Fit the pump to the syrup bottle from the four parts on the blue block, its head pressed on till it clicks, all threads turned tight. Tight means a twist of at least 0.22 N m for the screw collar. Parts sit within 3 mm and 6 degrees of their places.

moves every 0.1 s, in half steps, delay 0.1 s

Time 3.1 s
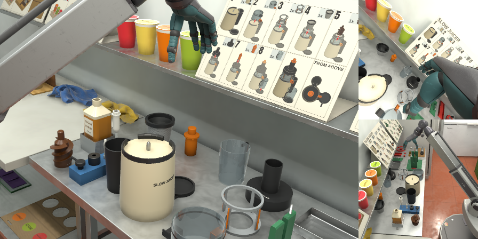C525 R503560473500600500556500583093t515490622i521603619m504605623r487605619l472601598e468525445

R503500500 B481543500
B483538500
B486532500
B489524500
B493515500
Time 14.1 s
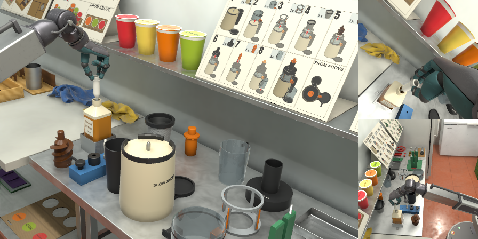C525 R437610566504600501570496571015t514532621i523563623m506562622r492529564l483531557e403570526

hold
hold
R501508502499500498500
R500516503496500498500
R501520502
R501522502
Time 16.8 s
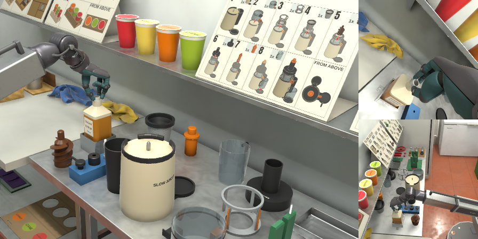C525 R437628567505600500570497572017t515531622i524564623m506563622r492529565l483531557e402586526

R503474497500500503500t500499500i500501500m500502500r500500499
R505456488499500506500t500500499m500501500
R518450459501500507500
R531456428501500507500t500499500m500501500r500500503l500500502
R538476408r500500505l500500508
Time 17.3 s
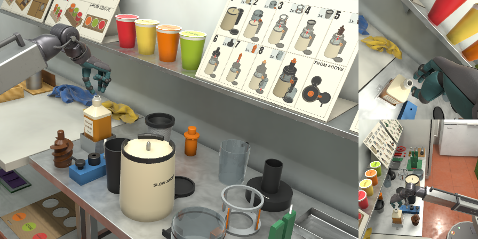C525 R440619560501600500570499572019t515531621i524565623m506564623r492529565l483531557e407577519

R540502404i500501500m500502500r499502509l500500506
R535532411l500500506
R530560423r499502505l500502507
R522582448r500501504l499502507
R514592470t501500501r500501503l500501503
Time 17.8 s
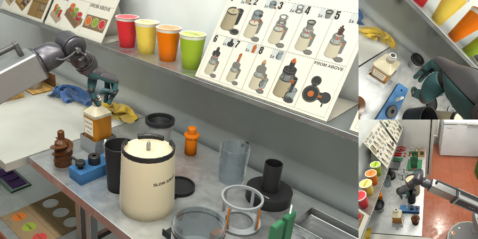C525 R449626537500600501570500572021t514529621i524566623m506566623r491531576l483531567e413587499

R508584485l500501502
R503566495l500501502
R500544500
R501524502l500500501
R501510502
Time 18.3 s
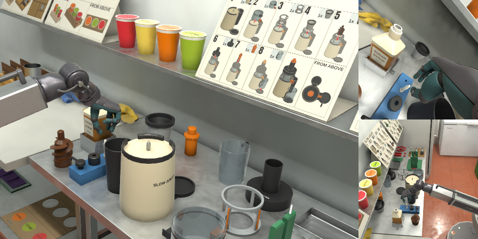C525 R450645534500600500570500572021t515529622i524566623m506566623r492532578l482533570e413600497

hold
hold
hold
hold
R501514502
R500528503
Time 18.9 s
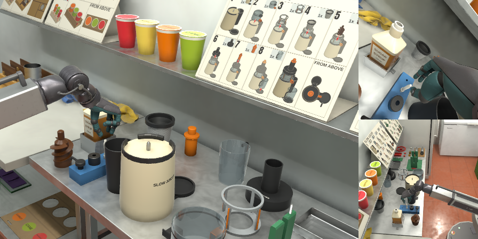C525 R450646534500600500570500572021t515529622i524566623m506566623r492532578l482532570e413602497

R500536503
R501542502
R501538502
R500530500t500502500i500498500m500499500
R500518500t500506499i500494499m500496500
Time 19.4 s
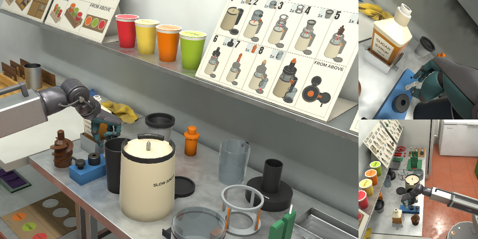C525 R450656534500600500570500572021t515530622i524566623m506566623r492532578l482532570e413610497

R501508502t500506500
R501504502t500505500i500495499m500496500
Rt500503500i500498500m500496500
Rt500504500m500496500
Rt500504500m500496500
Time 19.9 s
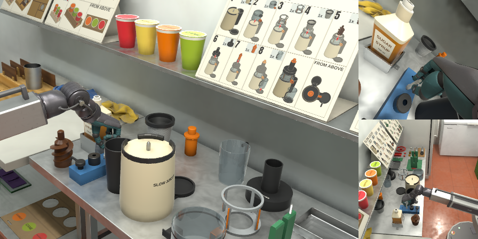C525 R450657534500600500570500572008t515537622i524559622m506560623r492532578l482532570e413611497

Rt500504500i500497499m500496500
Rt500499500i500495499m500496500
Ri499500500m500495500
Rt500505498i499503500m500500499
Rt501511496i499502500m500500499r500499497l501500498
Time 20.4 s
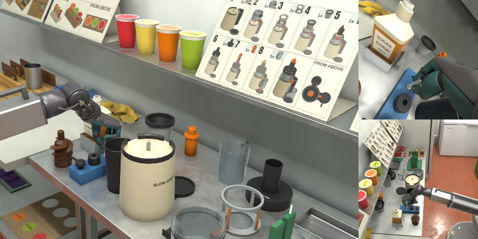C525 R450657534500600500570500572005t515537622i524559622m506555623r492532578l482532570e413611497

Rt500509497m500499498r500499496l502499496
R500498500t500506498i500498499r500499496
R500484500m500497499r500499496l501499496
R501466502i499497500r500499496l501499496
R501448502r500499496
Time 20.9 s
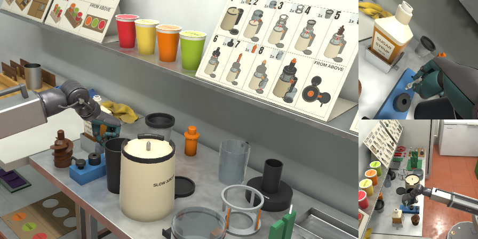C525 R450655534500600500570500572003t516540621i524560622m506556622r492530574l483531565e413610497

R501432502r500499496l501500497
R500416500i500497499r500499496
R500404500
R500400500
R501400502t500506498i499496499m500497499r500500497l500500499
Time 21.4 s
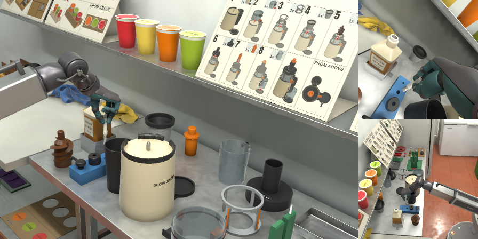C525 R450630534500600500570500572002t515540621i524560622m506556622r492529569l483531561e414587498

R501400504
R498402510t500507497r500500496l500500498
R492406522i499496499r500500496
R485416538l501501498
R477446563t500506498r500500497l501500500
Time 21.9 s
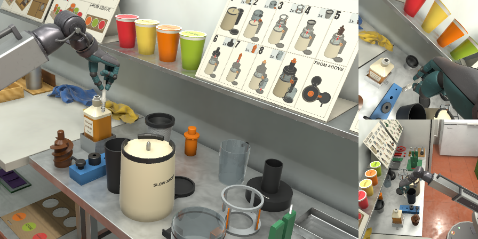C525 R448603539500600500570500572002t515541621i523560622m506555622r492529565l483531558e413564503

R470478582l501500500
R466500591m500497498
R466512588t500505498
R473518574i500497499m500498499
R479518556t500504499m500499500r499501499l501500502
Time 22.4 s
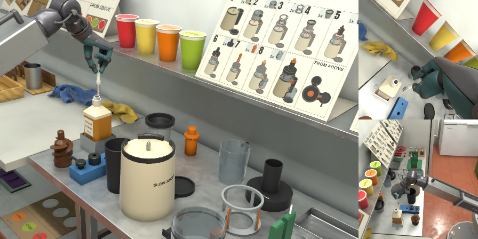C525 R439603561500600499570500572002t515540621i523560622m506555622r492529565l483531557e407563523

R487512537r499501500l501500503
R493506519m500498499r499501501
R498502507
R501500502
hold
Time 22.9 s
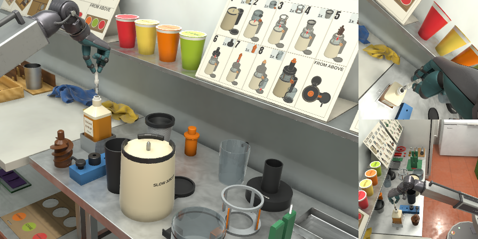C525 R437604567500600500570500572003t515540622i524560622m506556622r492530567l483531559e405564528

hold
R502504499
R500508497
R500510497
R500510497
R500510497
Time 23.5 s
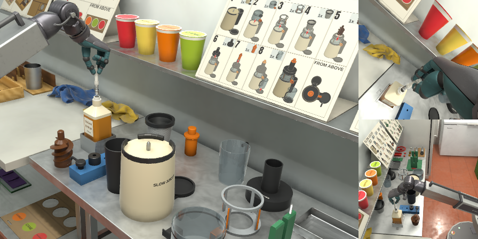C525 R437606566500600500570500572003t515540622i524560622m506556622r492530567l483531559e405566527

R502510499
R502510499
R502512499
R500512500
R501508502
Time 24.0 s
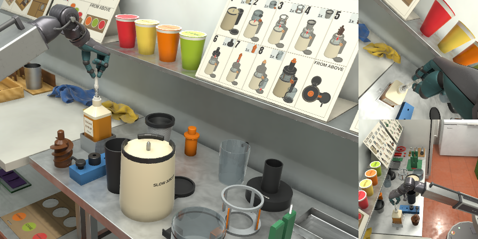C525 R437609566500600500570500572003t515540622i524560622m506556622r492530567l483531559e405569526

R501504502
hold
hold
R502510499502500499500
R502520499
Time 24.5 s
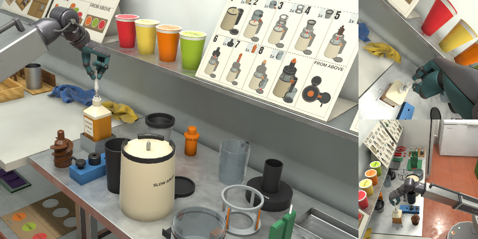C525 R437611566501600500570499572003t515540622i524560622m506556622r492530567l483531559e404570526

R503528500
R501534502
R500536500
R500532500
R503528500
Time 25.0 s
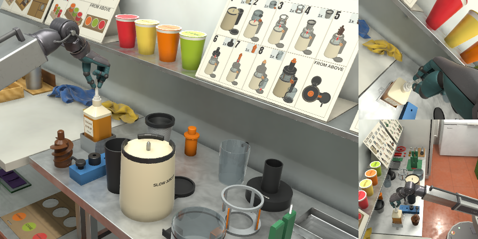C525 R437619566501600501570499572003t515540622i524560622m506556622r492530567l483531559e404578526

R503520500
R500514500
R500508500t501504499i499498500m500499500r500500499l500500502
Rt500501500i500499500r500500499l500500501
R503500500t500499500i500500499m500501500r500500499l500500499
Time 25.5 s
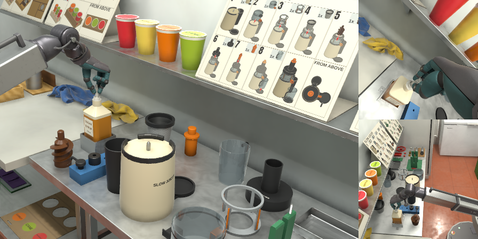C525 R437623566501600501570499572003t516540622i524560622m506556623r492530567l483531559e404581526

Ri500501500r499500500l500500499
R501494502t500499500m500501500r499500500
R500476500t500499500i500501500m500502500r500500501
R502458496498502501500r501500500
R505448475498510501500t500496500i500504500m500504500
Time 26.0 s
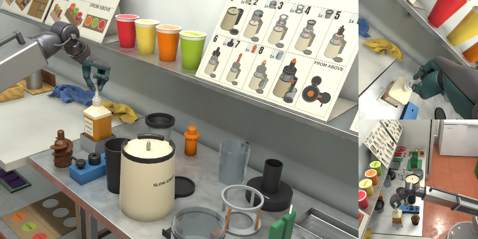C525 R437618566500600500570500571007t515538622i524562622m506558622r492530567l482531558e404576526

R507450450500518500500t500490500i500510501m500509500r500500505l500500506
R511470429501526502500t500487500i500514501m500512501r499501507l500501509
R512494417500532500500t500486500i500515501m500513501r499500503l501500506
R514506413498534501500t500487500i500514500m500512500r500501503l500501506
R512512414498534501500t500489500i500510500m500510500r500501503l500502505
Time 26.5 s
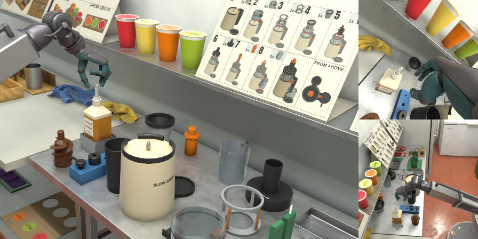C525 R439611546500600501586500551040t515522622i524580623m506574623r492530574l482531566e401571513

R511524420500534500500t500493500l500502504
R511540429499534498500i500501500m500503500r500501502
R511562441497532500500i500498500r500500501l500500502
R508580454498530501500
R504592471498524501500i500497500l500500501
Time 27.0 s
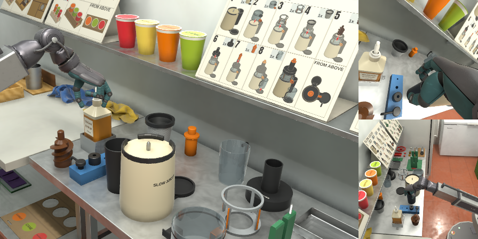C525 R442622529500600501597500525052t515515622i524584623m506580623r492532578l482532570e399580503

R503596485498520501500
R502596496499518498500i500497500
R503594500499516498500
R501580502500512500500
R501560502500508500500
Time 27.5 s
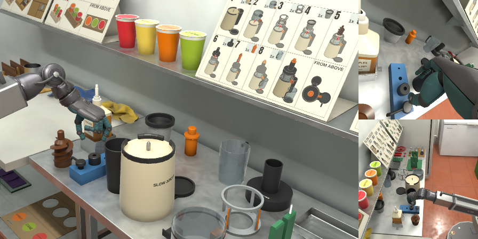C525 R442650526500600500600500506050t515515622i524580623m506580623r492531578l482532570e397605503

R500538500500506500500
R501522502
R501510502
hold
hold
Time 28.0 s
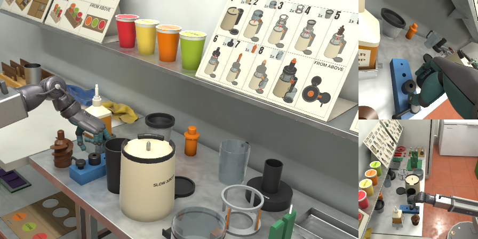C525 R442656526500600500600500504050t515515622i524580623m506580623r492531578l482532570e396610504

hold
R500510500
R500520500
R501528502
R501532502498500501500
R501530502
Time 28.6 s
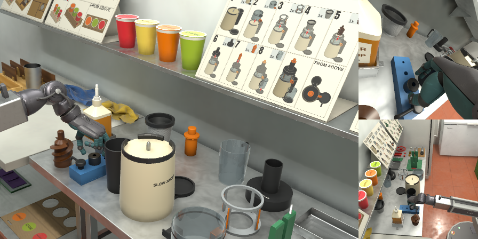C525 R442662526500600500600500504050t515515622i524580623m506580623r492531578l482532570e396615504

R501522502i500502500m500498500
R500514500t500504500i500498500m500494500
R500508500t500508500i500494500m500491500
Rt500510500i500491500m500495500
Rt500508500i500493500m500495500
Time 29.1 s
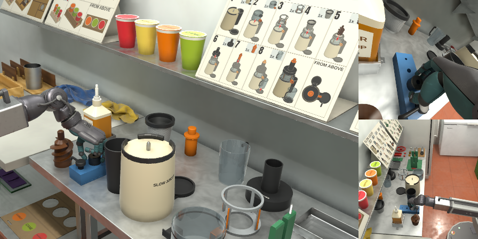C525 R442665526500600500600500504038t515521622i524575623m506573623r492531578l482532570e396617504

Rt500499500m500499500
Rt500500499i499496500m500495499r500500499l501500499
Rt501507497i499493499m500493498r500499496l502500497
Rt501513496i499492499m500492498l502499496
Rt501514496m500494498r500499496l502499496
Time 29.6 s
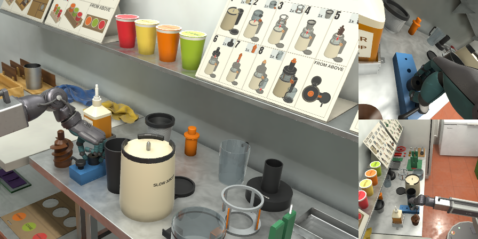C525 R442665526500600500600500504034t515521622i523570623m506569623r492531575l483531567e396617504

Rt501518495i499490498m500490497r500499496l502499496
Ri499489498r500499496l501499496
Rr500499496l501499496
R503498500t502518495m499490497r500499496l501500496
R503484500r500499496
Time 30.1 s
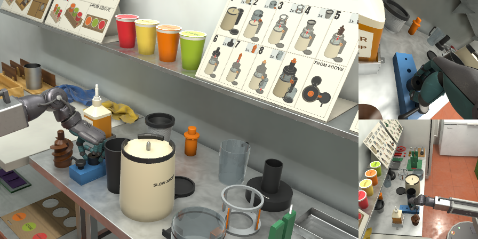C525 R442665526500600500600500504032t515522621i524570623m506569623r492529570l484530561e397617504

R501464502r500499496l500500498
R500444500r500499496l500500498
R500426500
R500408500r500500497l500501499
R501396502
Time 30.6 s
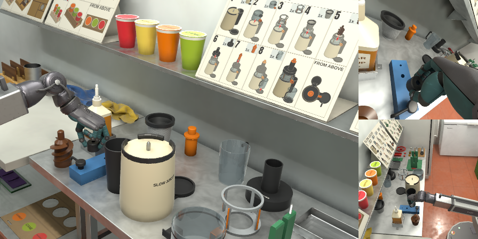C525 R442650526500600500600500504032t515522621i524570623m506568623r492528566l483530558e397607504

R503392503500498500500
R501394507500494500500r499501497
R498400520500484500500
R497412531500472500500
R496436539500466500500
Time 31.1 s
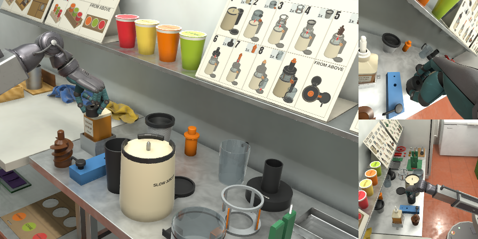C525 R442619530500600500599500516032t515522621i524570623m506568623r492529564l483531557e398579506

R496456542500464500500
R496470542500462500500
R496480542500462500500
R496488542501464502500
R496492542501464502500
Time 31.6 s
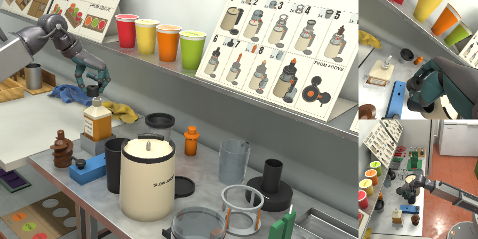C525 R440611540500600499589500546032t515522621i524570623m506568623r492529564l483531557e400572509

R496494542502462499500
R496496542502462499500
R496500542501464502500
R496502542501464502500
R496502542500462500500
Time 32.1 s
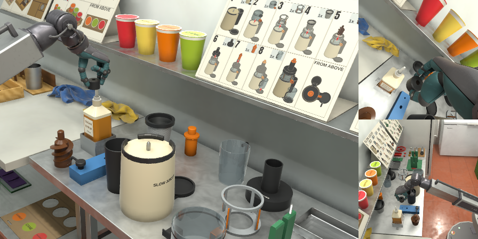C525 R439610553500600500564500577032t515522621i524570623m506568623r492529564l483531557e407570514

R496500542500462500500
R498500541501464502500
R496500539501466502500
R497502534500470500500
R498502525500476500500
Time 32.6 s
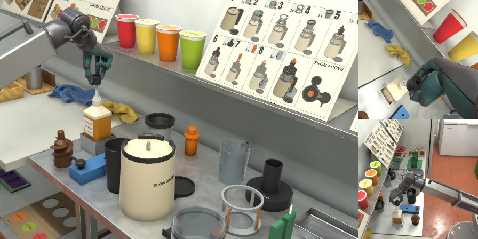C525 R437610564500600499535500594032t515522621i524570623m506568623r492529564l483531557e414569521

R500500516501486502500
R501500510501492502500
hold
hold
Rt501518495i499489498
hold
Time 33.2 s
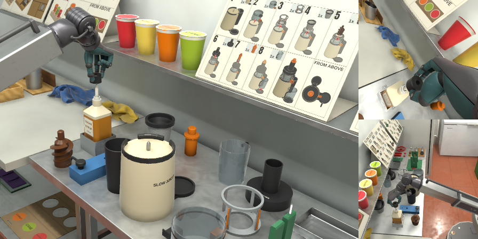C525 R437610567500600500528500596032t515522621i524570623m506568623r492529564l483531557e417569523

R501502502
R501516502502500499500
R503530503503500497500
R504536502
R503536500
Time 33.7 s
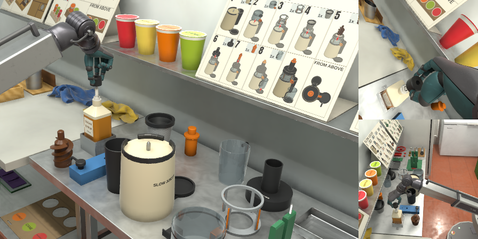C525 R437615567501600501528498596032t515522622i524569623m506568623r492529564l483531557e416575523

R501530502
R500522500
R500514500
hold
R501502502
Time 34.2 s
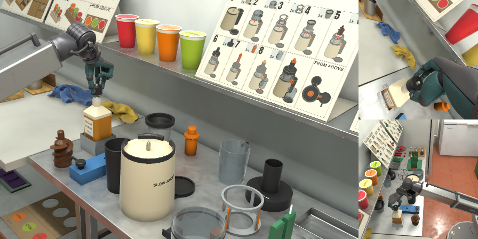C525 R438621567501600501528498596032t515522622i524569623m506568623r492529564l483531557e416579522

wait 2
R502500499
Rt502520495i498488498m500490497
R502502499t502522494i498487497m500489496
R502504499500498500500
R501504502500492500500t502523493
R501504502500486500500
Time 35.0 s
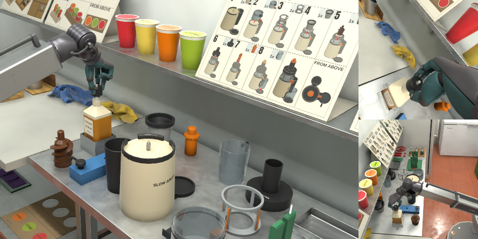C525 R438622567501600501526498596032t515522622i524569623m506568623r492529564l483531557e417580522

R500504500500482500500t503523493
R502504499500482500500
R503506500500482500500
R501508502500484500500
R500510500500490500500
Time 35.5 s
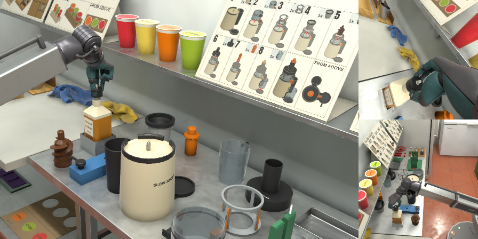C525 R438623567501600502512498599032t515522622i524569623m506568623r492529564l483531557e420581522

R500510500
R501510502
R500510503
R501508502
R500504500500498500500
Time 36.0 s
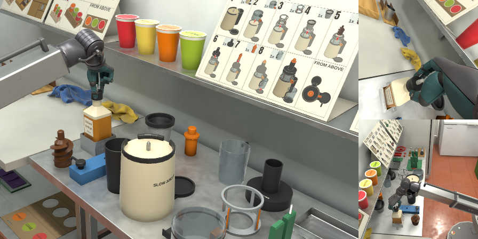C525 R438626567501600502507498600032t515522622i524569623m506568623r492529564l483531557e421583523

R500502500500490500500
R500504500500482500500
R503504500500478500500
R501504502500478500500
R500504500501478502500
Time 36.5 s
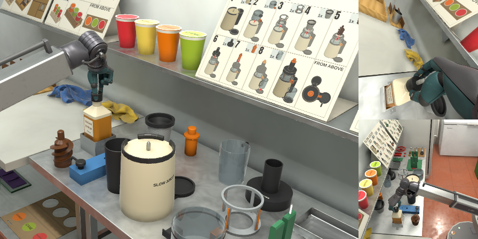C525 R438627567501600502493498600032t515522622i524569623m506568623r492529564l483531557e425584523

R502506499498478501500
R503506500498478501500
R501506502500478500500
Rt502522494i497486497
hold
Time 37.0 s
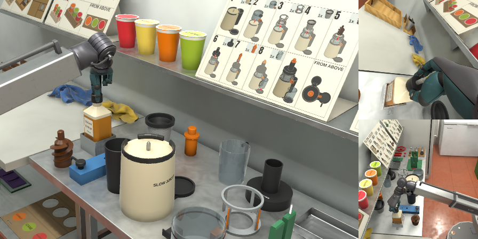C525 R437628567501600502473498596032t516522622i524569623m506568623r492529564l483531557e430585525

hold
R502504499500546503500t502521494
R503504497500592503500
R503504497501608502500
R502504499501610502500
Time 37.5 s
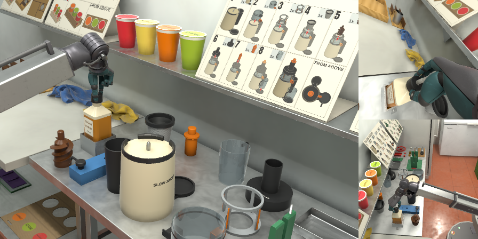C525 R438628567500600501516499599032t515522622i523570623m506568623r492529564l483531557e417585522

R500504497501610502500t502520495i498486497
R500504497500610500500
R502504499500612500500
R502504499501612502500
R500504497500610503500
